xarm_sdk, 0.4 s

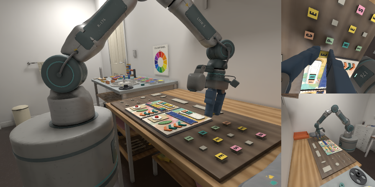R 558 -60 73, -20 -7 -98, -93 -30 21, 24. Camera 186 -606 319, 17 96 -23, 98 -19 -7
arm.set_servo_cartesian([557.6, -60.5, 73.5, 167.8, -0.6, -72.3])
arm.set_gripper_position(229)

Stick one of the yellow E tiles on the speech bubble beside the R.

arm.set_servo_cartesian([539.3, 19.7, 66.0, 169.5, 0.0, -72.2])
arm.set_gripper_position(190)
